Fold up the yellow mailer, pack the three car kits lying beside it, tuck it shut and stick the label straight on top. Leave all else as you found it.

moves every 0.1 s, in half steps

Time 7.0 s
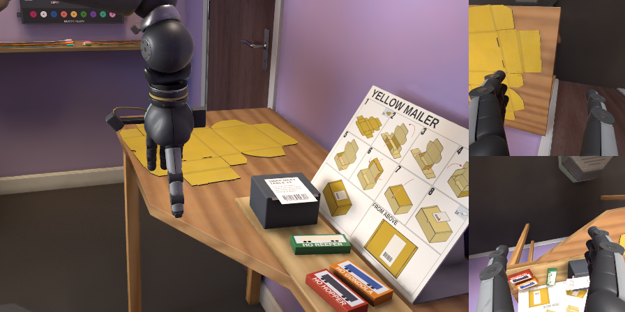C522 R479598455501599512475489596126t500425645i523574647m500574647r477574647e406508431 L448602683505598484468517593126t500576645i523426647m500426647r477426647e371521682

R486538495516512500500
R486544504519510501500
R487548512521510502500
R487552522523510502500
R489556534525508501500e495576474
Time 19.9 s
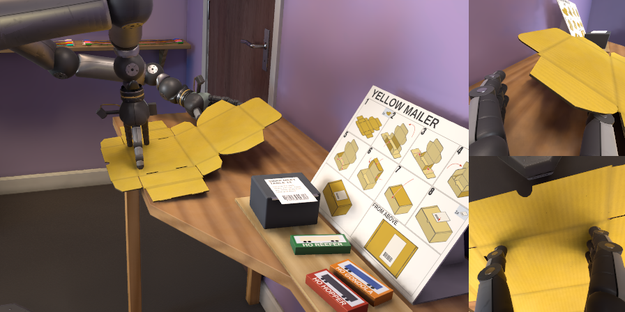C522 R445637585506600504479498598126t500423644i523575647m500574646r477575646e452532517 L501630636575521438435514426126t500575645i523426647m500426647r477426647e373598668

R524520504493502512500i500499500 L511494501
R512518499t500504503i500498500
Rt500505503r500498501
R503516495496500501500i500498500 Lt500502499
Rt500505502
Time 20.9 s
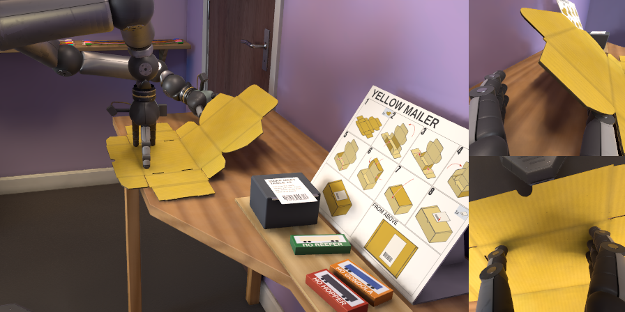C522 R448637586500600501480499598126t500423644i523575646m500575646r477575646e452533519 L502628636573523435432512428126t500576645i523426647m500426647r477426647e375596669

Rt500506502i500497501r500496502 L478464479501518510500
R501516496499500496500 L470466475500520506500
R501516496501500489500t500507503m500497501r500495502e499500504 L465474472499522504500
R500514494505500480500i500497502e499496502 L463488473499522502500
R498514494509500471500m500497501e499496502 L465494472501522502500t500502499
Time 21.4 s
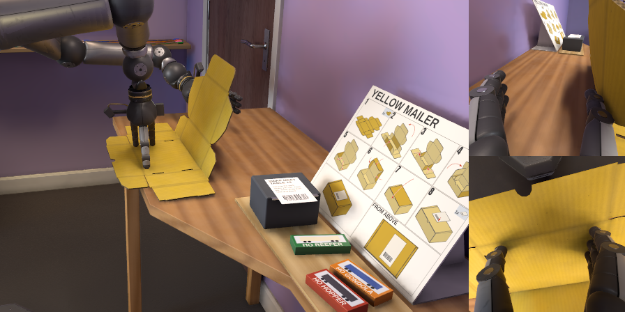C522 R448637586508600503480498598126t500423644i523575646m500574646r477573647e452531518 L494620630559525423419509442126t500574645i523426647m500426647r477426647e377589672

R498514494511500466500t500508504i500496502r500499501 L468504474501520502500t500503499
R498514494511500466500i500495502m500499500r500502499 L473508478501518502500
R500514494510500470500i500495502m500501500 L474516480502514501500
R501516496510500476500i500494502m500502499r500502499 L474514482504510501500t500504498
R503516497506500486500 L472516481505510503500
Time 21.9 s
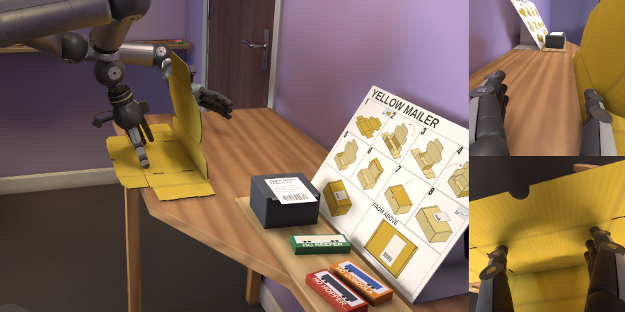C522 R447636586533594511479495598126t500424645i523576646m500573647r477573647e450529522 L486622625547527416412509453126t500574646i523426647m500426647r477426647e378587672

Rt500508503i500493503 L472516481505510503500
L473516485505506503500t500505497
L473518485504504501500
Rt500509503i500492503 L476516488t500505498e484506511
L483512492
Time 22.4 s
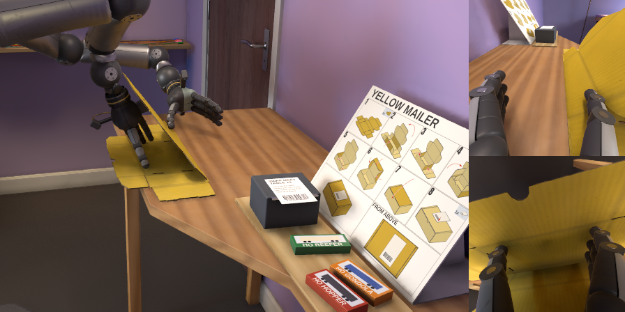C522 R446636586536592513479495598126t500424645i523576646m500574646r477574647e450529522 L479627621542531414409509459126t500573645i523426647m500426647r477426647e374589674

Ri500491503 L490510492t500507497
hold
L509496502498498499500t500510496
Rt500510504i500490503 L530482512493494496500
L546474523493490496500t500510496
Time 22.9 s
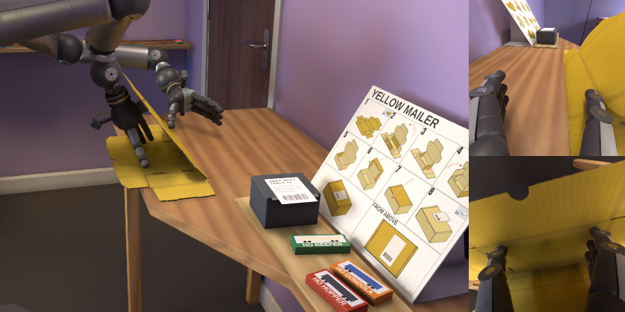C522 R447636586536592513479495598126t500423644i523576646m500574646r477574647e450529522 L480626622543528414410508457126t500577645i523426647m500426647r477426647e375589674

Ri500490504 L552476531497488497500
Rt500511504i500489504 L548484539499488498500t500503498
L540492547500486500500t500501499
L530498556500484500500t500499500
Ri500488504 L515502562500484500500t500498500
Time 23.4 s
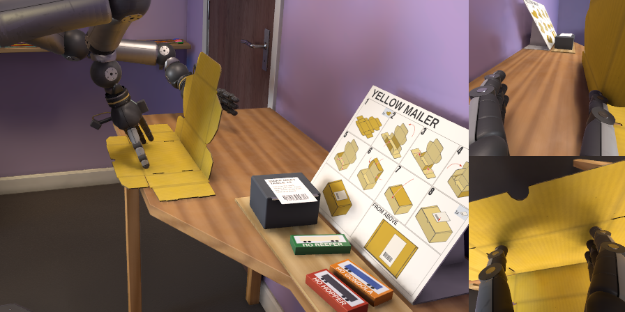C522 R447636586536592513479495598126t500423644i523576646m500574646r477574647e450529523 L492622634554526420416508446126t500581643i523426647m500426647r477426647e381584672

Rt500512504 L497504571502484499500t500496501
Ri500487505 L480504580502484499500t500496502
Rt500512505 L469504583500484500500
L467504584500484500500
Ri500486505 L473504568500486500500
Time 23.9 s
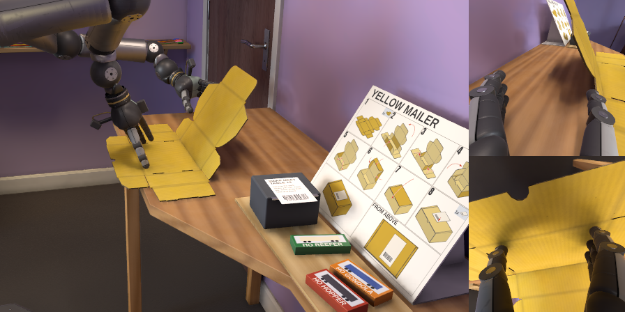C522 R447636586536592513479495598126t500423645i523575646m500574646r477574647e450529522 L487623656565526429425509434126t500577644i523426647m500426647r477426647e371585678

Rt500513505 L481504551500490500500
Ri500486505 L489502528500494500500
Rt500513504
Ri500485505 L500500500
Rt500513504
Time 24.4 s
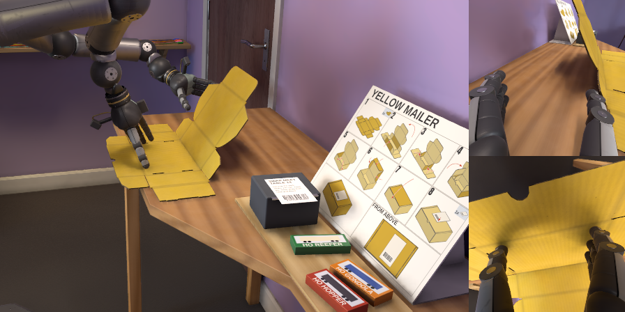C522 R447636586536592513479495598126t500424645i523576646m500574646r477574647e450529522 L484624664569526432429509431126t500576645i523426647m500426647r477426647e367586680

hold
R505510496i500484505 L494490500502506501500
R505502496t500514505 L484472502509514504500
R505488495501496498500i500484505 L472448504518524505500
R500474492501492498500 L457426503523534508500
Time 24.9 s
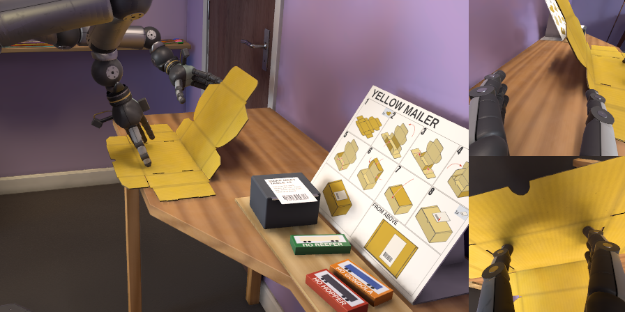C522 R448635585536592514477495597122t500434648i523563650m500574646r477574647e450528521 L480617665558534426420512442126t500576645i523426647m500426647r477426647e369578683

R498468486501482498500t500499499i500493501 L452420507525536510500
R496474478499472498500t500491497i500508497 L456426506523532508500
R496482476498466499500t500489496i500513496e504482453 L461436500521528507500
R496486472496460499500i500512496e505484443 L466442497524530504500
R497486468496450499500i500507498e507492421 L466446491527536499500
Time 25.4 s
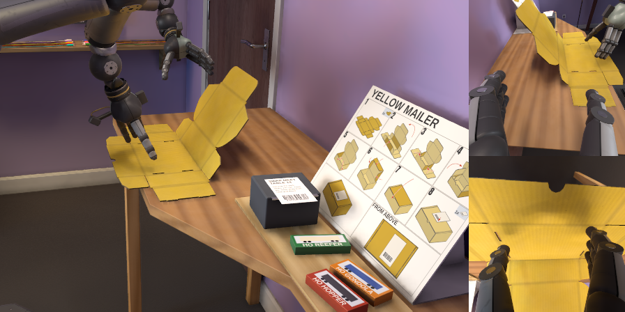C522 R447629581533592521453497588126t500427646i523571648m500574646r477574647e451523509 L470602667536552422407516468126t500576645i523426647m500426647r477426647e381550681

R498486461496442501500e504494408 L466454482531540493500e518404481
R497486457496440501500 L467476470532542489500e491424498
R495482458496436499500 L467492463533544483500
R495484460495434497500 L472498460533544478500
R497486459496436499500 L476502459532544479500
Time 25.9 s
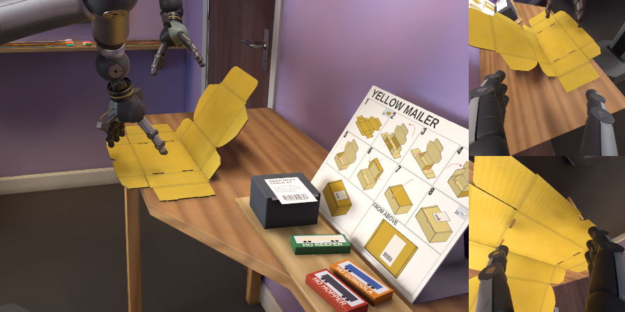C522 R446625570518593532412500548126t500425645i523574647m500574646r477574647e450522484 L462596660514571431406531513126t500576645i523426647m500426647r477426647e379531680

R497486459496436499500 L478502458532544479500
R497484459496436499500e481494445 L478500456533546476500
R497484459494436500500 L476500459533544476500
R495482460494436500500 L475500461532544479500
R495484460495436497500 L474502459532544479500
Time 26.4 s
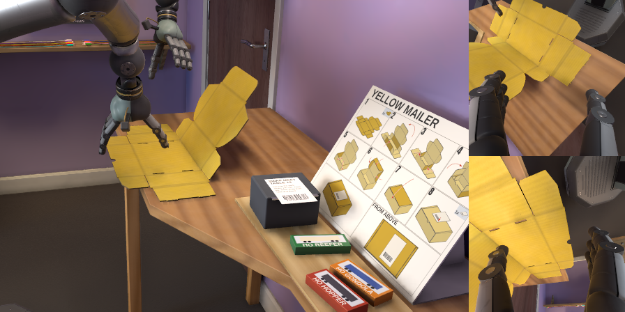C522 R445621560498595532401502490126t500425645i523574647m500574646r477574647e445520468 L456597650505587451429538560126t500576645i523426647m500426647r477426647e375522680

R498486461495436497500e488484485 L476502459532544479500
R496484462496434499500e489478497 L476500459531544477500
R496482462494436500500e496490499 L477500463528540480500
R494484462494438500500e501500502 L481500474521530486500
R495486468496442499500e502496506 L487500483514520490500
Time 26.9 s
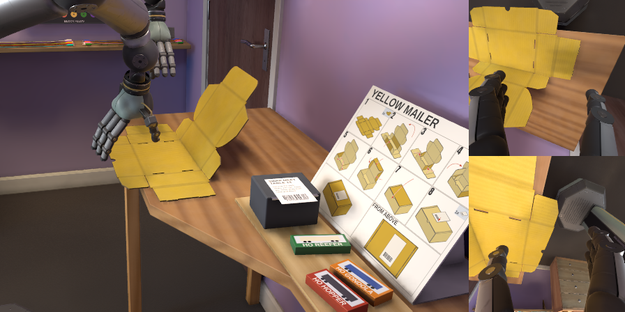C522 R444617548481596520428501431126t500425645i523574647m500574646r477574647e442517465 L450597641508596474466527590126t500576645i523426647m500426647r477426647e372516679

R497488474498454499500
R498492484498470499500
L498498501500500500500
hold
hold
hold
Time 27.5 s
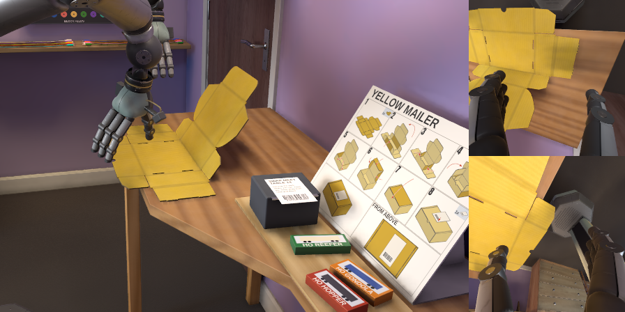C522 R444615545478596516442500419126t500425645i523574647m500574646r477574647e442515466 L450597640509597475468526591126t500576645i523426647m500426647r477426647e372515679

R498498499
L498500499
L496500499
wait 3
Rt500496498i500504498m500504498r500504498
Rt500487492i500513493m500513493r500513493
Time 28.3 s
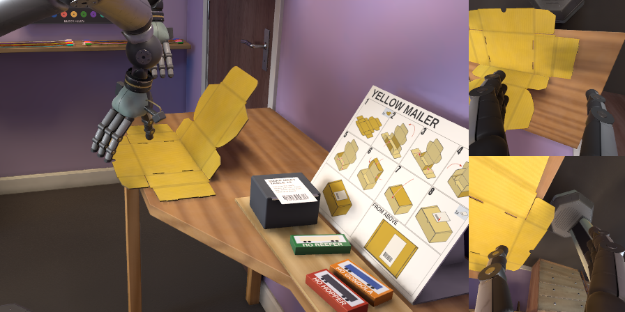C522 R444615545478596516441500419126t500423644i523576646m500576645r477576646e442515466 L450598640509597475468526591126t500576645i523426647m500426647r477426647e371515679

Rt500478485i500522487m500522487r500522487
Rt500477482i500524484m500524484r500524484
Rt500483486m500517488
Rr500509493
hold
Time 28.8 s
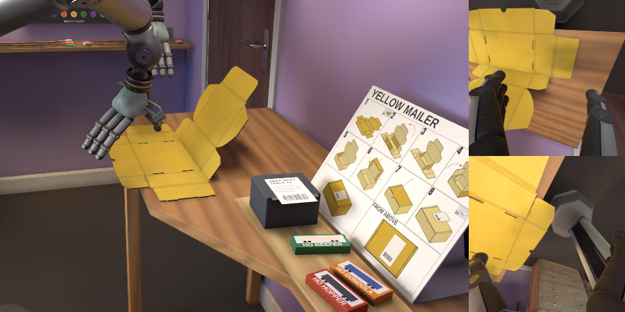C522 R444615545478596516441500419126t500399627i523601630m500601629r477601629e442515466 L450598640509597475468526591126t500576645i523426647m500426647r477426647e371515679

hold
R481510499i500501499 L503508481504500501500
R463520500t500499499 L511520458509500504500
R444534499 L519534433514500506500
R427544499 L524544415519500507500
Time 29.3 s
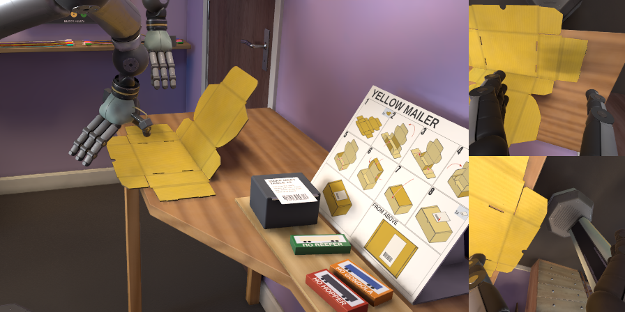C522 R436620545479596515441500419126t500398625i523602629m500602629r477602629e443518466 L452602632506598481468520593126t500576645i523426647m500426647r477426647e380515674

R417550500e515522523 L526548406521500507500
R415550500 L525550408520500505500
R413550501 L521554418518500505500e577514410
R418552502501500498500 L516556431514500505500e565520418
R437560503506500492500e525568522 L512564453509500502500
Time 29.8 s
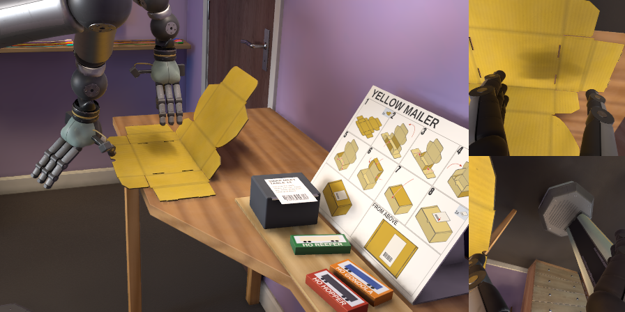C522 R412635545480597517441502419126t500398625i523602629m500602629r477602629e449525473 L459618608500600499467501594126t500576645i523426647m500426647r477426647e401518651

R462568504511500487500e520604497 L506572476
R482578503518500481500e507616473 L502570485
R499582502520500476500 L501564487
R520560505516500481500 L498546492
R534536509509502489500 L497528497
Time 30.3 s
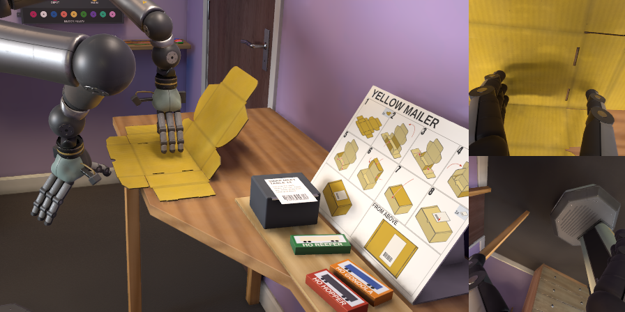C522 R412654547495595530443522421126t500398625i523602629m500602629r477602629e450551468 L460635604500600500467500594126t500576645i523426647m500426647r477426647e407528646

R535514513 L499520502
R528504511501500498500 L499520502
R517498508 L498516501
L496512501t500499500
hold
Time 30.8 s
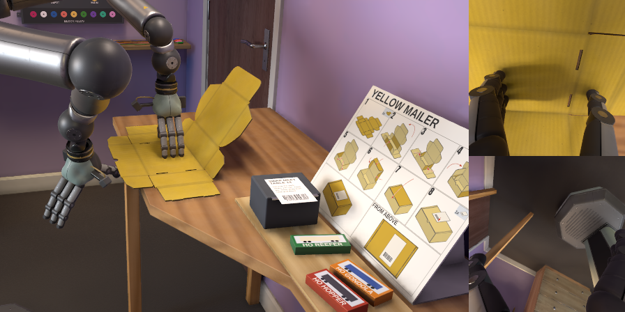C522 R417655549497595532443524421126t500398626i523602629m500602629r477602629e449552466 L460638605501600500467500594126t500577644i523426646m500426647r477426647e408531646

Lt500498501
hold
Rt500498499
Lt500497501
Rt500498499 L496514501
Rt500499499 L496516501
Rt500499499 L494518502t500497502
Rt500500499 Lt500496502
Rt500499498 L494520502
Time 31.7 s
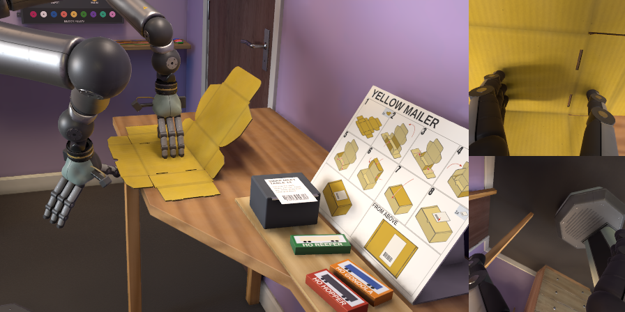C522 R417655549497595532443524421126t500398626i523602629m500602629r477602629e449552466 L460638605501600500467500594126t500577644i523425646m500426646r477426646e408531646

Li500501500
Li500502501m500501501
Lt500495503r500501501
R501496502
R501484502t500498497
R501470504498500501500 Lt500494502m500501500r500501500
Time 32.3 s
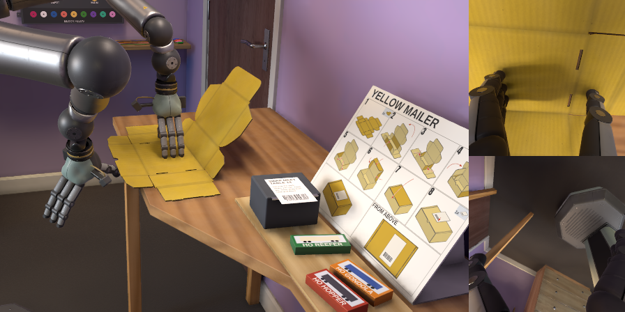C522 R417654549497595532443524421126t500399626i523602629m500602629r477602629e449551466 L460638605501600500467500594126t500577645i523426647m500426647r477426647e408531646

R503456503495500504500 L494520502
R505444503491500506500t500495495 Lm500501500
R512438505488502509500t500493495e504440522
R517440508486502510500t500492494e504436528
R524442510484502511500t500492493 Lt500493503m500502501
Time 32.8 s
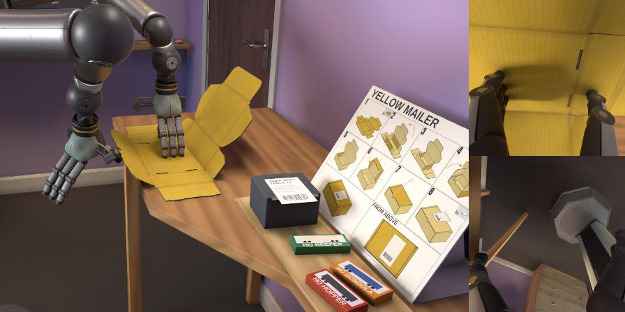C522 R419640549490597523442513419126t500399627i523602629m500602629r477602629e450538471 L461638605501600500467500594126t500577644i523425646m500425646r477426646e408531646

R528446511484502511500t500493493
R535454515488502509500
R542464517492500508500t500492492 Li500503501
R548480518 Lt500493503r500502501
R553494521t500492492
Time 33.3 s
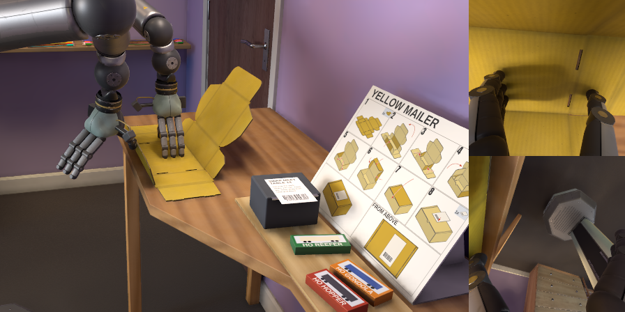C522 R427631551483598513442500418126t500399626i523602629m500602629r477602629e450529476 L460638605501600500467500594126t500577644i523425646m500425646r477426646e408531646

R553508519498502501500 Lt500492503m500503501
R548516518t500492492
R530514510t500492492
R512506505t500492492
Rt500492491
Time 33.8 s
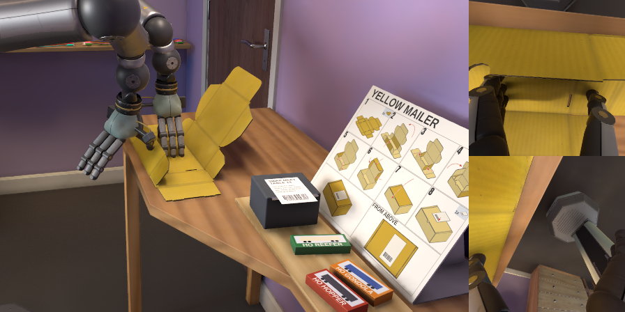C522 R437633555482598512442500418126t500398625i523602629m500602629r477602629e451531479 L460638605501600500467500594126t500577644i523425646m500426646r477426646e408531646

R501500502 Lt500491504
R493496498t500493492e498492501
R482492495 Li500504502
R466490489500502500500 Lr500503501
R452492484
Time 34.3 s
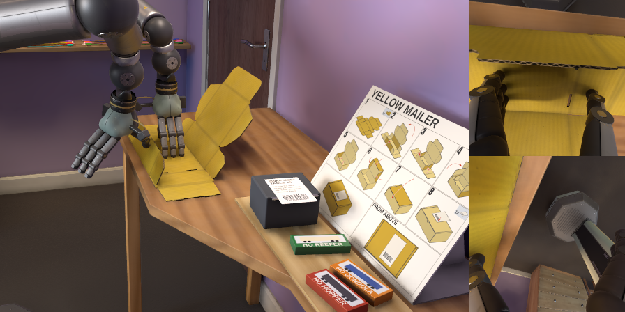C522 R433631554483598513442501419126t500398625i523602629m500602629r477602629e451529477 L460638605501600500467500594126t500576645i523425646m500426646r477426646e408531646

R447502481500500500500
R448504483502502499500
R453480482500508500500t500495495 Lt500491503
R461454480498512501500t500499499e485468477 Lt500490503
R472452483499510502500t500499500
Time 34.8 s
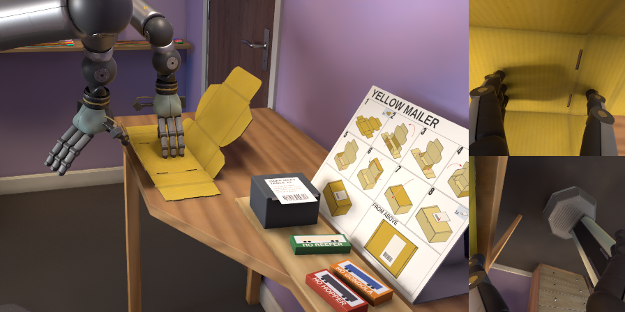C522 R420626548484598514437501422126t500398625i523602629m500602629r477602629e449527472 L461638605501600500467500594126t500576645i523425647m500426646r477426646e408531646

R480462489499508502500t500499500 Lm500504502
R490480494t500500499 Lt500490504
R498494499t500501501 Li500505502
Rt500501500 Lr500503502
hold
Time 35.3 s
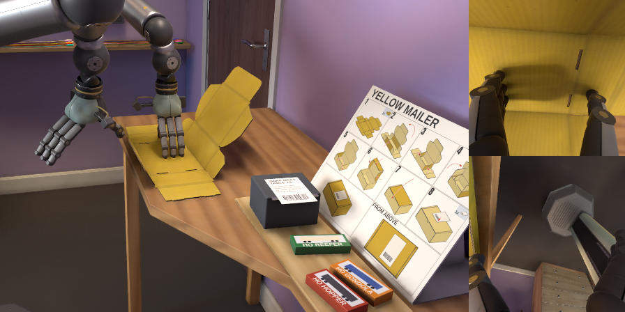C522 R418621546484598514435500424126t500398625i523602629m500602629r477602629e447524469 L460638605501600500467500594126t500576644i523426647m500426647r477426647e408531646

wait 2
R501500504
hold
Lt500489504
Li500505501
Lr500504500
